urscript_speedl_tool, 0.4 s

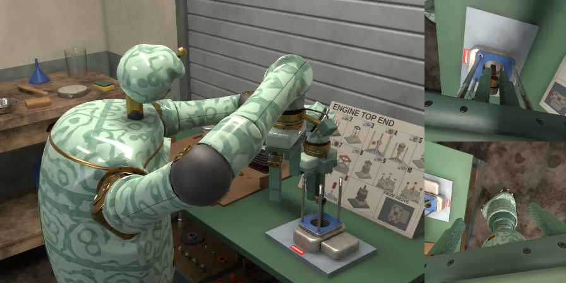R 130 488 974, 0 100 0, -41 0 -91, 110. L 250 689 1299, 0 100 0, 82 0 58, 15. Base. Camera 833, -1 38 93, 100 3 0

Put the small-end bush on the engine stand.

speedl(in_tool([0.000, 0.000, 0.000, 0.00, 0.00, 0.00]), a=5) # right
rq_move(0) # right
speedl(in_tool([-0.010, 0.000, -0.001, 0.00, 0.00, 0.00]), a=5) # left
rq_move(236) # left
set_base([0.000, 0.000, 0.000])
